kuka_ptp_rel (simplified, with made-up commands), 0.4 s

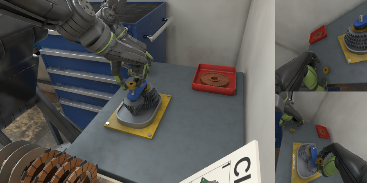R joints 106 24 -128 112 -126 29 -119, 439 -4 130, 1 0 -100, 62 78 0, 20, tips 15 28 124, 23 63 125, 6 64 125, -10 42 57, -22 41 51. L joints 73 56 -117 135 18 -84 116, 351 226 41, -1 -1 -100, -94 -35 1, 35, tips 15 -12 111, 15 -82 112, 6 -43 75, -10 -40 66, -21 -39 59. Torso joints 457. Base. Camera 653 -393 410, -37 73 -57, 91 40 -8

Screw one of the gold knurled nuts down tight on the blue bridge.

R: PTP_REL {A1 -0.86, A2 -0.07, A3 0.13, A4 -0.38, A5 -0.84, A6 0.10, A7 0.24}
R: GRIP(5.5)
L: GRIP(35.6)
